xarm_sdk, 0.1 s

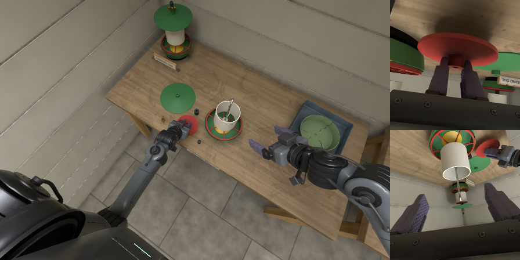R 497 -66 342, 36 61 -71, -87 50 0, 94. L 491 260 66, 74 4 -67, -6 100 0, 24. Base. Camera 207 30 904, 31 19 -93, 54 -84 0
right.set_servo_cartesian([497.3, -65.6, 342.0, -179.8, 45.0, -119.9])
right.set_gripper_position(850)
left.set_servo_cartesian([491.0, 260.2, 65.6, -179.8, 47.7, -176.4])
left.set_gripper_position(215)
base.move(0.0, 0.0, 0.0)

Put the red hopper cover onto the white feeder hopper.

right.set_servo_cartesian([497.2, -65.8, 342.2, -179.8, 45.0, -119.9])
left.set_servo_cartesian([498.2, 249.5, 113.2, -179.8, 47.8, -178.1])
left.set_gripper_position(0)
base.move(0.0, 0.1, 0.0)
